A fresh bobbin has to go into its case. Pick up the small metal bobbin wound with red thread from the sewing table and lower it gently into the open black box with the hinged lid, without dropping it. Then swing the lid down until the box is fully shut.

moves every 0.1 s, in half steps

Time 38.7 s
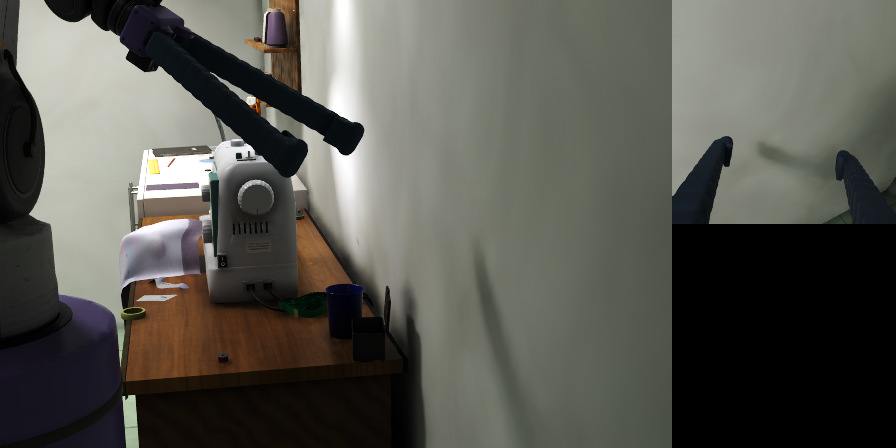C512 R497544574580553471467497406190e409397548

R500498500500500500483
R492512512501496502500
R479532534501488504465
R466550556500482504500
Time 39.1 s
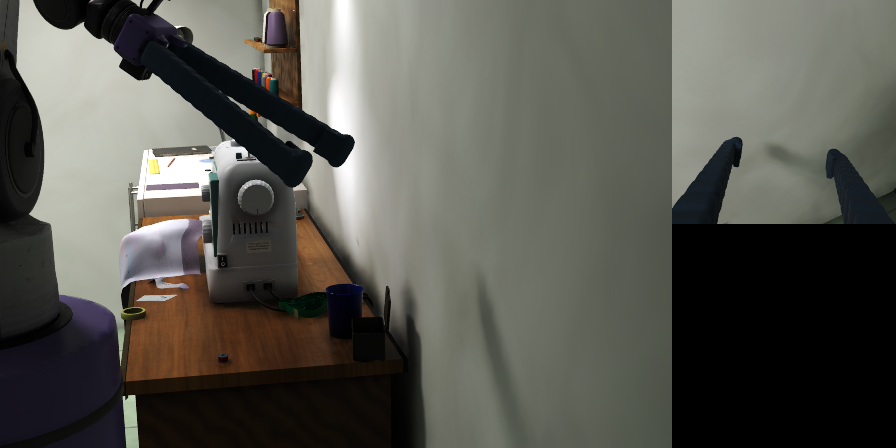C512 R494549579581554476473497404150e407398551

R458562568500480506470
R457568571501478508500
R458568568501478508470
R456566569502478510500
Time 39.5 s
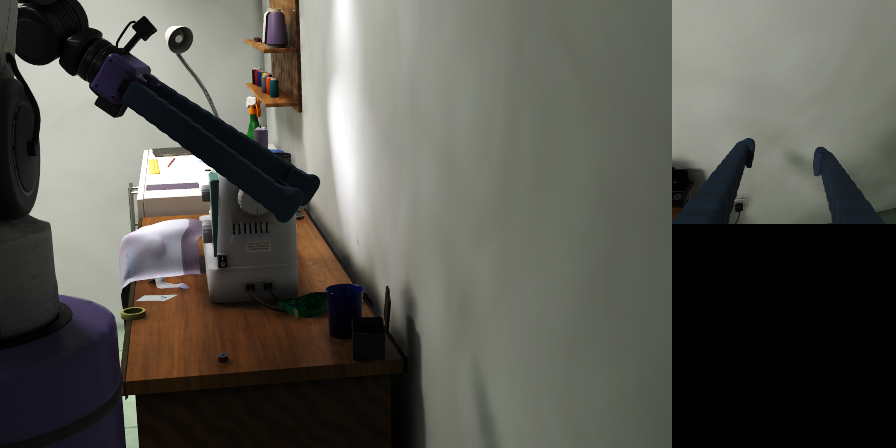C512 R484564595582556488488496401104e401404565

R454568574502478510470
R455566571502478510500
R455568571502476510470
R456566569502476510500
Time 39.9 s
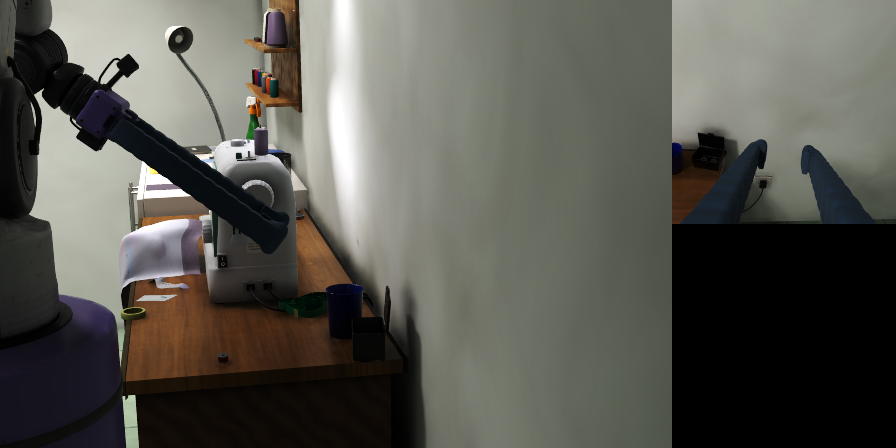C512 R474580611580560501505496400058e395412577

R456568569502476510478
R455568571502476510500
R455568571502476510500
R456566569500478511500
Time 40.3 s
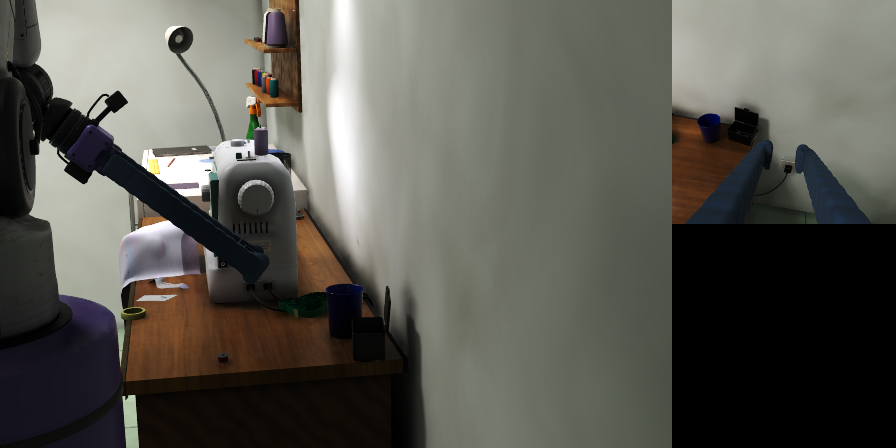C512 R464596627575564514522496402044e389421588

R456568569500478511500
R459570570502476510500
R459570570502476510500
R460570569502476510500
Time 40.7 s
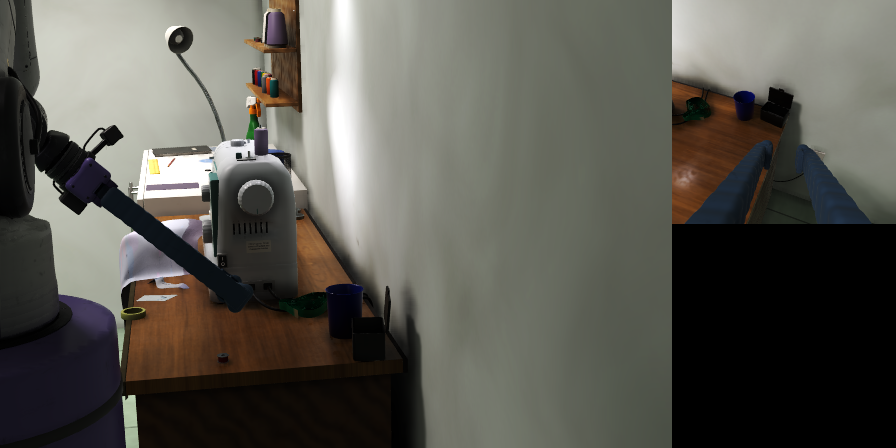C512 R455612643568569525537497407044e386431599

R465572570502476510500
R467574569500476511500
R472576565499476509500
R477568556501478508500
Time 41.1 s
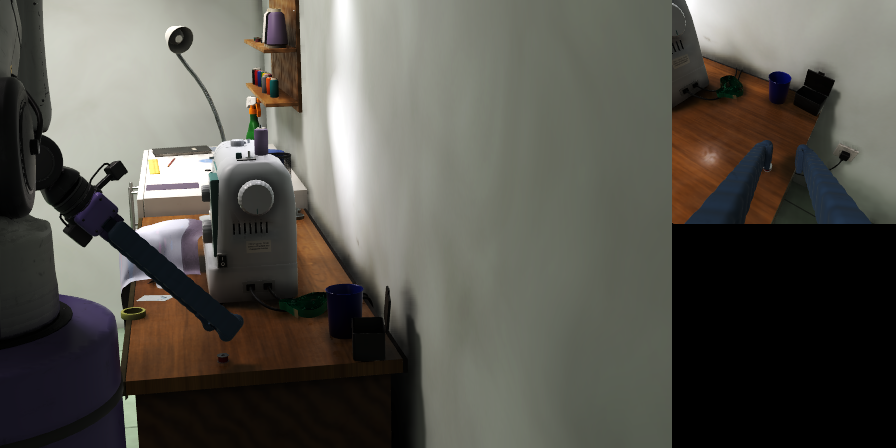C512 R448629658560572534552498415044e386444610

R485554544501482508500
R494532528502488506500
R498510511
hold
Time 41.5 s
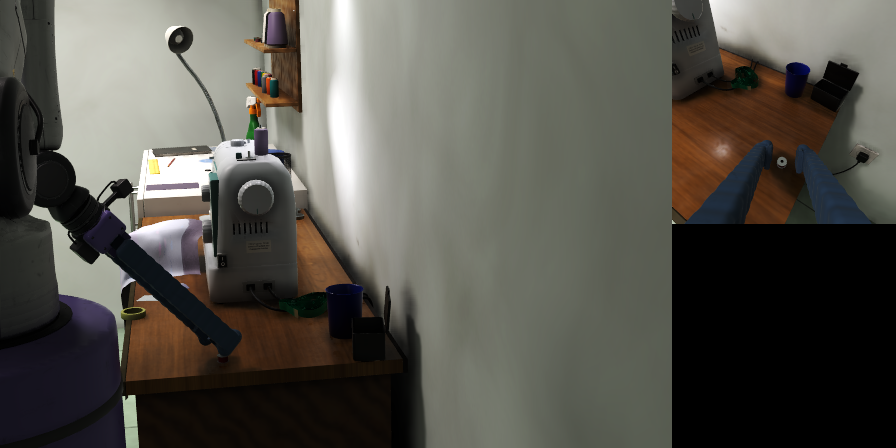C512 R446636663556573539557500418044e388451615

R501494497501498502500
hold
R502498499500500500496
R503506503
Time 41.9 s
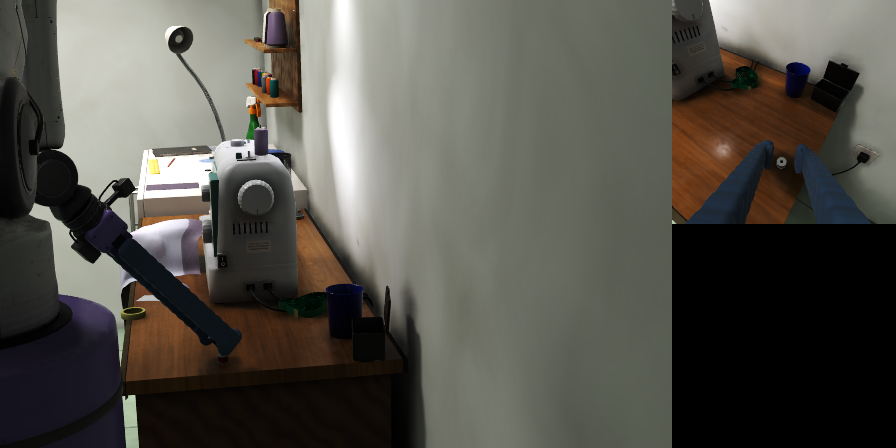C512 R446636663555574539558500418040e389450614

R509516507500498500493
R513522510
R509520507501500502496
R503516503
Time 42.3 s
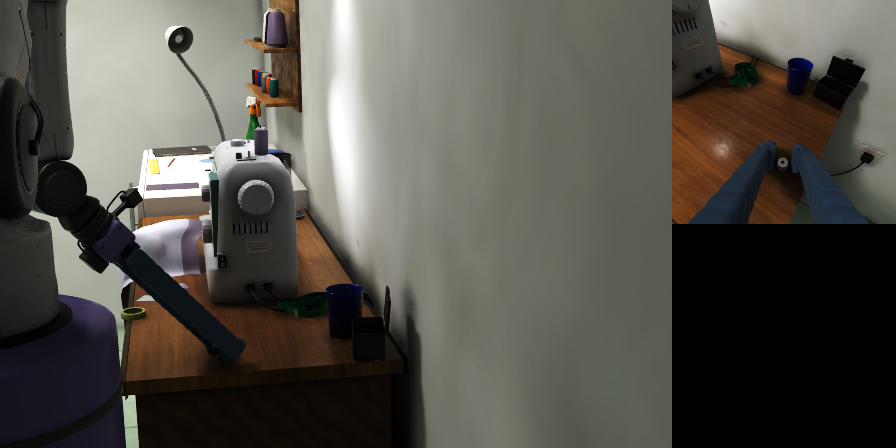C512 R448641665555574539558500419030e391455618

R502510499
R500504500
hold
R500502500500500500497
